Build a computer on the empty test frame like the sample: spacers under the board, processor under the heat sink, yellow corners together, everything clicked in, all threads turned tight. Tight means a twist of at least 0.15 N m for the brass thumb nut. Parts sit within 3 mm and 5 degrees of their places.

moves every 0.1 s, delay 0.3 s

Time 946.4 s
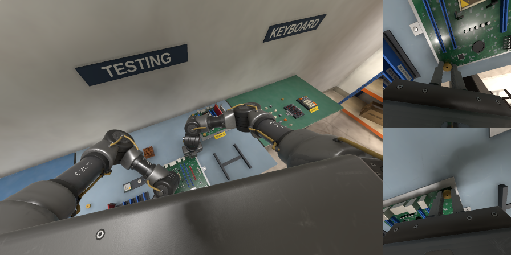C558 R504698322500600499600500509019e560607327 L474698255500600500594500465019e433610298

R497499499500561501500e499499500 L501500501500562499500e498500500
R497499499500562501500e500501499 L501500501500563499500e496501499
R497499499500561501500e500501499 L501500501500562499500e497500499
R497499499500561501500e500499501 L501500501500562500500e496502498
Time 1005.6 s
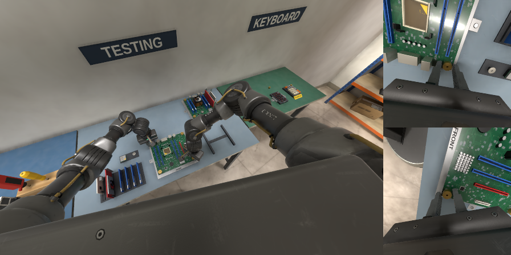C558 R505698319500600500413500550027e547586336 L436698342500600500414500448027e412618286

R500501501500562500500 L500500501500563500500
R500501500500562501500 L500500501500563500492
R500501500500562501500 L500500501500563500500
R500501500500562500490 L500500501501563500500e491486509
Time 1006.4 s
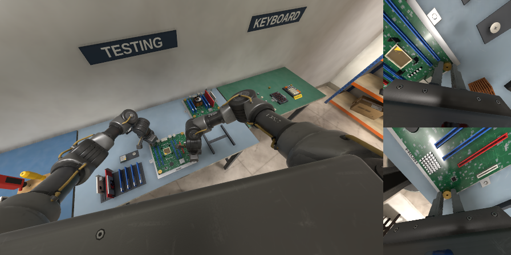C558 R505698319500600500515500599020e555597333 L436698342500600500422500563019e407610291

R500501499500561501500 L500500501501562500500
R499501499499562500500 L500500501501562500500
R499501498499562500500e505513491 L500500501500563500500
R499501498499562501500e503507496 L500500501500562500500
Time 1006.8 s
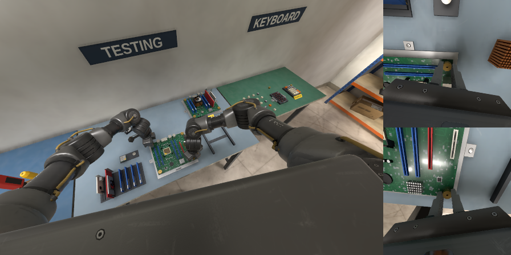C558 R505698319500600501586499552020e560604329 L436698342500600500499500600019e406606295

R499501499500562500500e501502499 L500500501500563500500
R499501499500562500500e501502499 L500499501500563500500
R499501499500561500500e500500500 L500499501500562499500
R499501499500562501500e501500500 L500499501500563499500
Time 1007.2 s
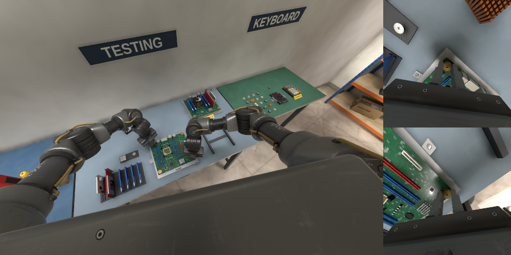C558 R505698319500600500597500478019e561607327 L436698342500600499570500572019e405602297

R499501499500562501500e501502499 L500499501500563500500
R498501499500562501500e501501499 L500499501501562500500
R498501500500563501500e501503498 L500499502501563500500
R498501500500562501500e500501499 L500499502500562500500
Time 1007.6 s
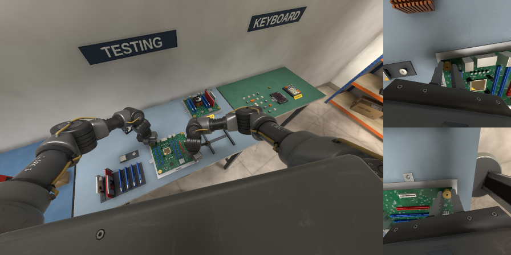C558 R505698319500600500535500406019e561608327 L436698342500600499598500480019e406594302

R498501500500562501500e500500500 L500499502500562500500
R498501500500561500500e500501499 L500499502500563500500
R498501500500553500510 L500499501500554500510
R498501500500513501508 L500499501500513500508
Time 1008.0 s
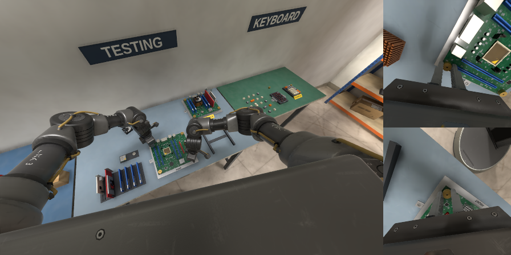C558 R505698319500600500450500414019e561608327 L436698342499600500546500411019e408588306

R499501500500468501500 L500499501500468500500
R500499500500443500500e495484511 L500499501500443500500
R500499499500438500500 L500499501500437500500
R500500500500438500500 L500501499500437500500
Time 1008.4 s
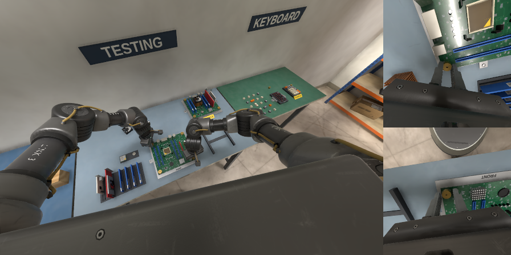C558 R505698319500600500414500449029e562609325 L436698342499600500496500400019e409585307

R501500500500437500500e490483510 L500501499500437500500
R501500500500437500500 L500500500500437500500
R500500500500437500500 L500500500500437500500
R500500500500438500500e487483508 L500500500500438500500
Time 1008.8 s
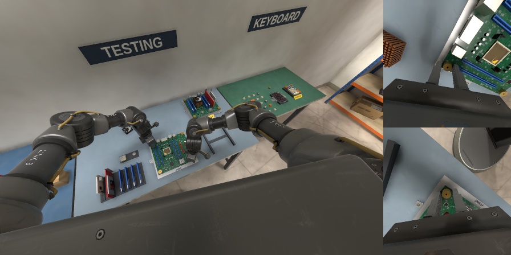C558 R505698319500600500492500400027e558601330 L436698342500600499579500439027e406593303

R500499500500438500500 L500500499500438501500
R500499499500438500500 L500500499500438501500
R501500499500438500500e485482506 L501500500500438500500
R501500500500438500500e489488504 L500500500500438500500
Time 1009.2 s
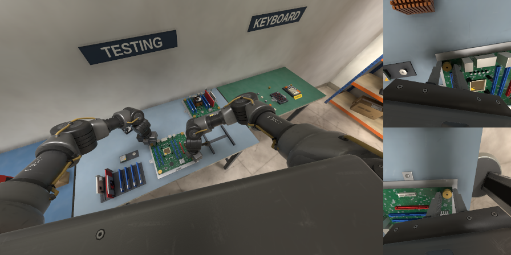C558 R505698319500600500565500424027e555596333 L436698342501600499599499513027e405598300

R500500501500438500500e494494502 L500501500500438500500
R500500500500437500500e498499500 L500501500500437500500
R500499500500437500500e500500500 L501500500500437500500
R501500500500438500500e502503499 L501500499500438501500
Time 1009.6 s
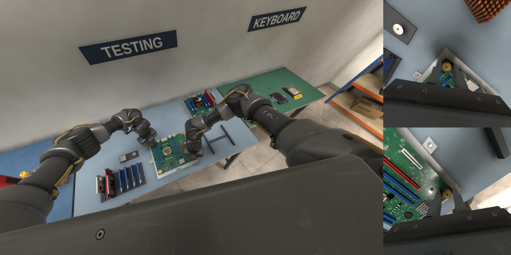C558 R505698319500600500600500502027e550589336 L436698342501600500553500585027e406603296

R500500500500437500500e500500500 L501500500500438501500
R500500500500437500500e498499500 L501500500500438500500
R500500500500437500500e500500500 L499500500500437500500
R500500500500438500500e503501500 L499500500500438500500
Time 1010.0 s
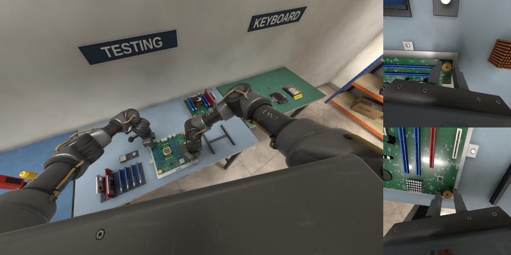C558 R505698319500600500561500579027e549589336 L436698342500600500467500594027e406608292

R500500500500437500500e501500500 L500500500500437500500
R500500500500438500500e499498501 L501500500500438500500
R500499500500438500500 L501500500500438500500
R500500499500438500500 L500500500500438500500
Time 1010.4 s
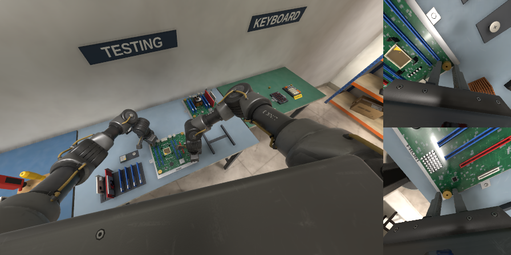C558 R505698319500600500476500597027e549589335 L436698342500600500406500533027e409613289

R500500499499446500473 L500500499500446500473
R500500500500485500500 L500500500500486500500
R500499501500529500500 L500500500500530500500
R500500501500554500500 L500500501500554500500
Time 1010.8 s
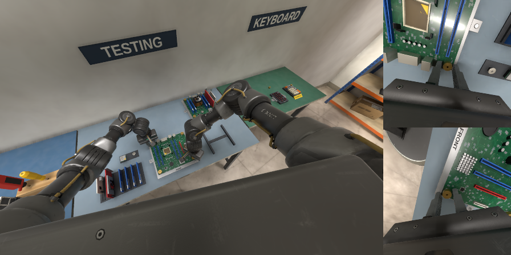C558 R505698319500600501410500543027e546586336 L436698342500600500415500448027e412618286

R500500500500559500500 L500500501501559500500e490487509
R500499500500560500500 L500500501501560500500
R500499500500555500500 L500500500500556500500
R500499500500535500500 L500500500500536500500
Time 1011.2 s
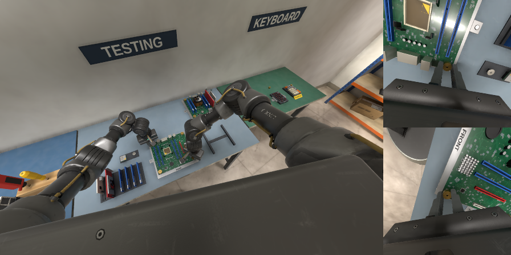C558 R505698319500600500418500558019e548587336 L436698342500600500407500464020e411617287

R500499500500514500500 L500500500500515500500
hold
hold
hold
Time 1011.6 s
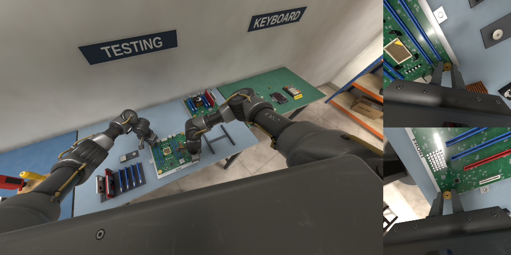C558 R505698319500600500478500598019e553594334 L436698342500600500407500537020e408613289

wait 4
R500498500500523501500 L500500501501521500500
R500498500500546501500 L500500501501541500500
R500498500500557501500 L500500501500551500500
R500498500500557501500 L500500501500552500500
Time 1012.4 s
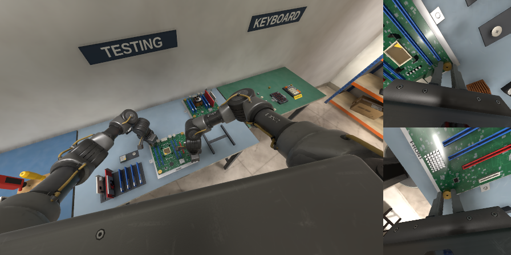C558 R505698319500600500479500598019e553594334 L436698342500600500407500537020e409613290

R500498499500557500500 L500500501501553500500
R500498499500557500500 L500500501501553500500
R500498499500557500500 L500500501501553500500
R500498499500557500500 L500499501501552500500
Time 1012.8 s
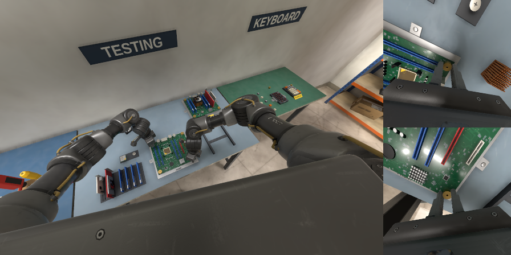C558 R505698319500600500548500588019e557599331 L436698342500600500448500585020e407609292

R499498499500557500500 L500499501501552500500
R499498499500557500500e502505497 L500499501501553500500
R499498499500557500500e500500500 L500499501501553500500
R499498499500557500500e499498501 L500499501500552500500
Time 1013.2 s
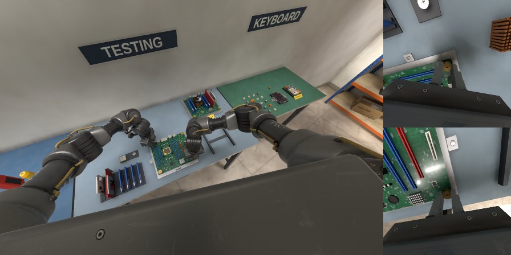C558 R505698319500600500597500526019e561606328 L436698342501600500519500598020e406605295

R499498499500558500500e499498501 L500499501500552500500
R499498499500557500500e500499501 L500499501501553500500
R499498499500557500500e499498502 L500499501501553500500
R500500500500491500500e500500500 L500500500500491500500
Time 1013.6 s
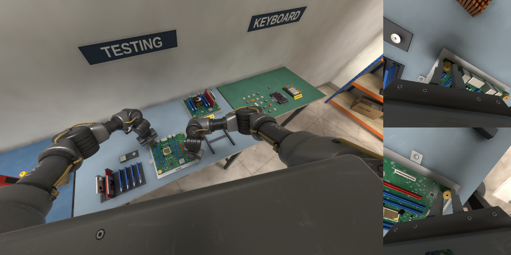C558 R505698319501600500585500447019e561607326 L436698342500600499580500560020e405601297

hold
hold
hold
hold
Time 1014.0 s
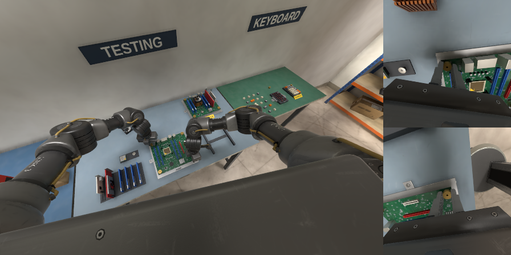C558 R505698319501600500547499412019e561607327 L436698342500600499598500519019e405598299

R500500500500512501500 L500500499500516500500
R500499500500525501500 L500500499500532500500
R500499500500532501500e502500500 L500500499500540500500
R499499500500531500500 L500500499500539500500
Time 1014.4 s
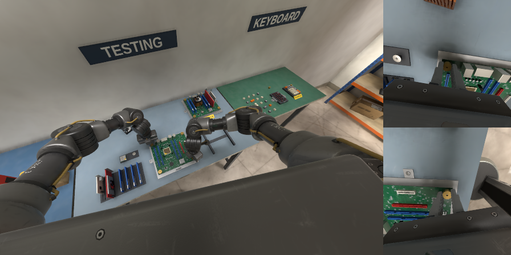C558 R505698319501600500563499423019e561607327 L436698342500600499594500534019e405599299

R499499500500521500500 L500500499500526500500
hold
L499500500500503500500
hold
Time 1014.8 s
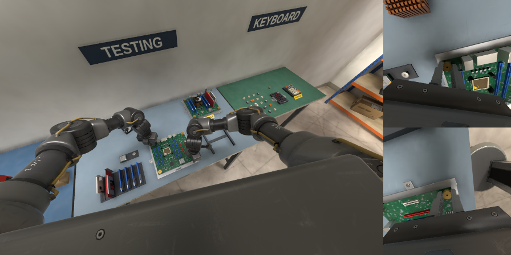C558 R505699319500600500531500405019e562608326 L436698342500600500599500487019e405596301

R499499500500501500510 L500500500500502500510
R499499500500501500509 L500500500500502500509
hold
hold
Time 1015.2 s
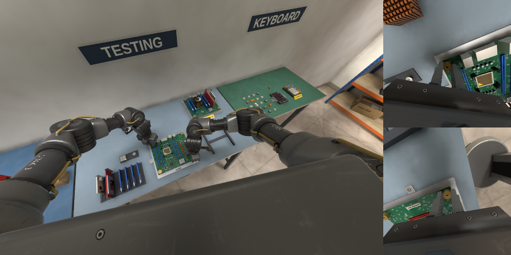C558 R505698319500600500524500403019e562609326 L436698342500600500598500479020e405595301

L500499500
hold
R501500500
hold
hold
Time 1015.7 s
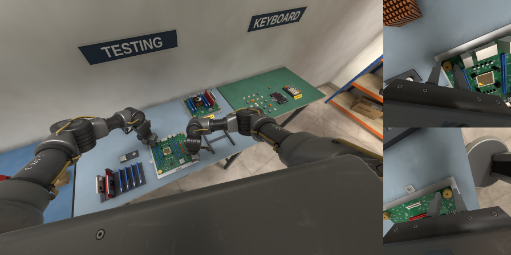C558 R505698319500600500523500403028e562608326 L436698342500600500597500477028e406595301

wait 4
R500501500
hold
hold
hold
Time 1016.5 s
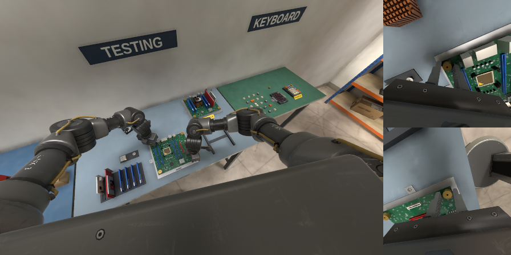C558 R505698319500600500523500403028e562608326 L436698342500600500597500477028e406595301

R501492500e500489508 L500494500501499500500
R504483501500499501500e501479515 L500487499501498500500
R510471504e505465522 L497481498501497500500
R517464507500499500500e510457525 L494480497500497500500
R528459512e519450525 L487485494500495500500
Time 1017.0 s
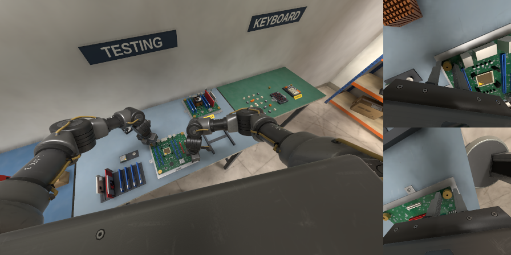C558 R506698319500600500523500403028e562607327 L436697342500600500597500478028e405595301

R537459515500498499500e530451521 L481494490500492500500
R546458519e544455514 L472501486499489500500
R553458522499498500500e556459506 L465505483499486500522
R557458524499497500500e559453501 L458506479500483500500
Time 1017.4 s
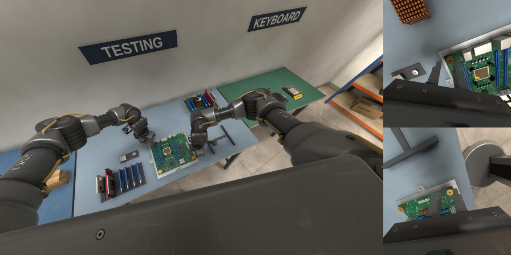C558 R514682323499600501525501403028e570586338 L432690340500600501599500484028e396591299

R559458525e558451495 L453506476501481500500
R558457525500498500500e557454488 L451506475500480500500
R555458523500498499500 L453507476500481499500
R548459520500497499500 L459507479500484500500
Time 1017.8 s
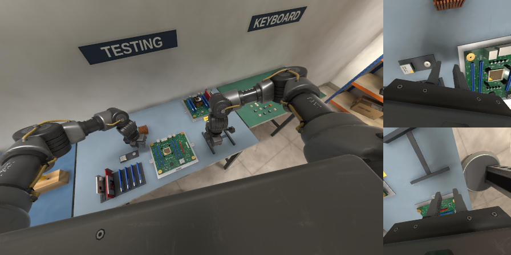C558 R533667331499600500528500404028e587572340 L420691333500600500600500502037e387592292

R540462517e537467482 L465507483500486500500
R530471513499499500500e523470486 L474508488500489500500
R521482510e515479490 L481509491500492500500
R512494506 L489509495
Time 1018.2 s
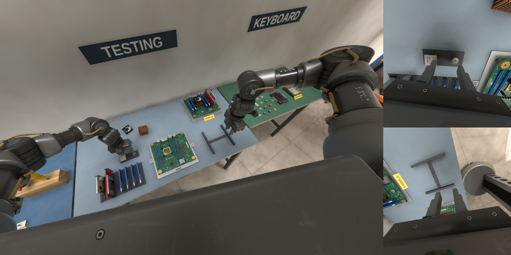C558 R557647341500600500532501405028e614552331 L399694323500600501595500530050e372592278

R506502503 L494509497500498500500
R502505501 L498506500
L500503500
hold
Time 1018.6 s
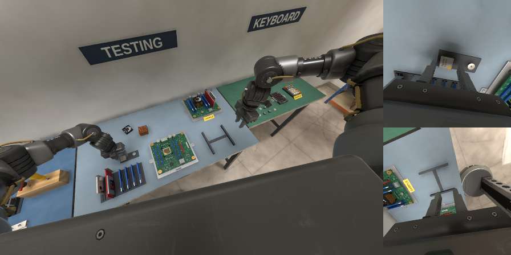C558 R565641345499600500532500405028e618547329 L392698320500600500592500539050e370593275

hold
hold
hold
L501504500
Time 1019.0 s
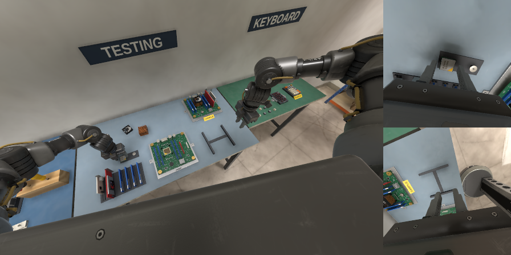C558 R565642345500600500532500405028e618548329 L392699320500600500592500540050e370594274

L502507499
L502508498
L501506499
hold
L500501500
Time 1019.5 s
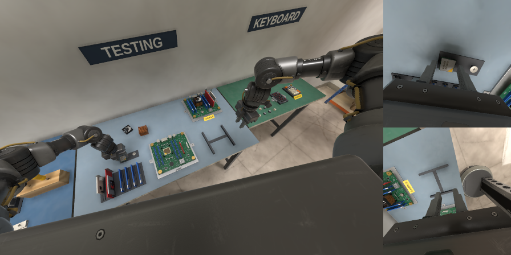C558 R565642345500600500532500405028e618548328 L392701320500600500592500540050e371595274

hold
L500500500500500500460
L500500500500500500460
L500500500500500500460
L500500500500500500462
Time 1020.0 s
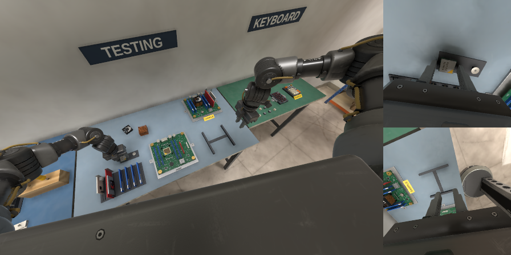C558 R565642345500600500532500405028e618548329 L392703319500600500592500540050e372596275

hold
hold
hold
hold
L501496500
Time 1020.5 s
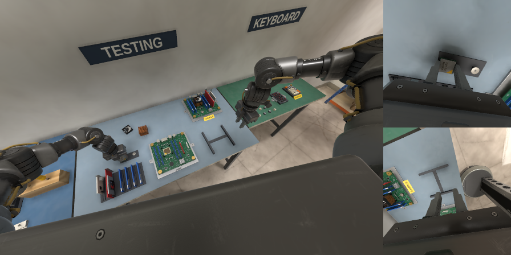C558 R565642345500600500532500405028e618548329 L392703319500600500592500540034e372596275

L503491500499502500500
L508488501499505500500
L516487502500510500500
L524488504500515500500
L532489506500520500500
L540490507500526500500
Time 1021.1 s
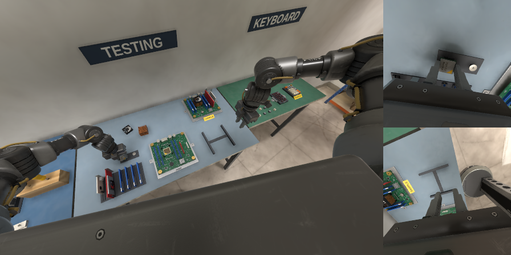C558 R565642345500600500532500405028e618548329 L395699320500600500593500536034e371594276

L547490508500530500500
L552491508500534500500
L555491509500536500500
L557493509500536500500
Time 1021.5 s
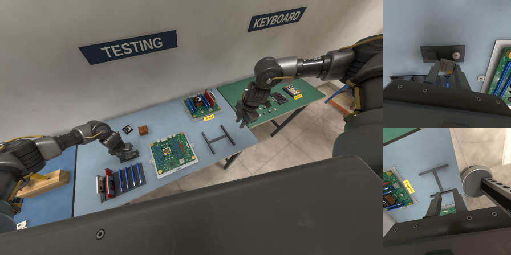C558 R565642345500600500532500405028e618548329 L406695322500600500600500510034e375593281

L557495509500536500500
L555498509500535500500
L553500509500535500500
L547502508500531500500
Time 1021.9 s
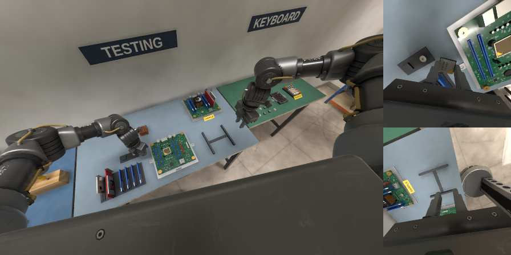C558 R565642345500600500532500405028e618548329 L429692325500600500592500461034e387593292

L541503506500526500500
L533505505500521500500
L525506504500516500500
L515507502500510500500
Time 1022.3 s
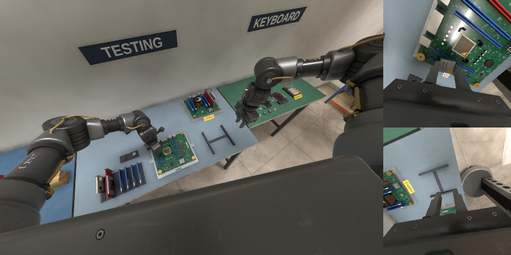C558 R565642345500600500532500405028e618548328 L450692329500600500563500422034e405592302

L509507501500506499500
L503505500
L501503500
hold
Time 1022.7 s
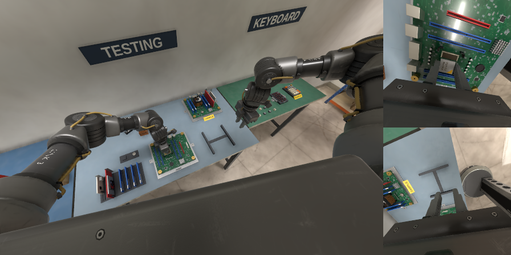C558 R565642345500600500532500405028e618548328 L461694331499600500542500409034e416593306

hold
hold
hold
hold
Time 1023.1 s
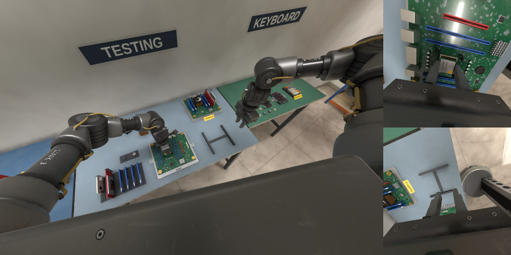C558 R565642345500600500532500405028e618548329 L462696331500600500540500408034e417594305

L499501500
L500502499
L500503499
L500505499
L500506500
L500506500
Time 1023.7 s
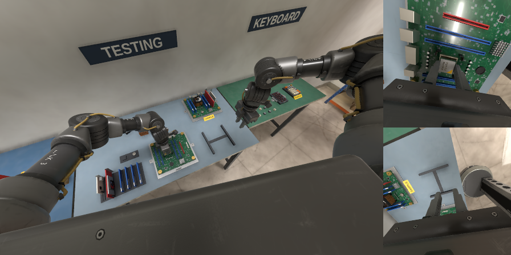C558 R565642345500600500532500405028e618548329 L462696331500600500540500408034e417594305

L500504500
hold
L500501500
hold
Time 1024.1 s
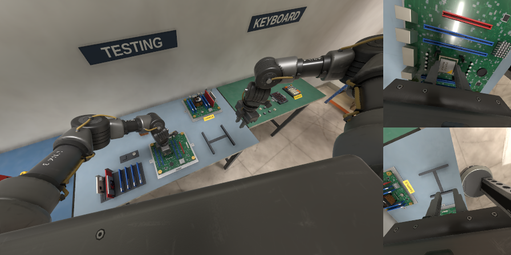C558 R565642345500600500532500405028e618548328 L462699331500600500540500408034e418596305

hold
L500501500500500500510
L499500500500500500507
hold
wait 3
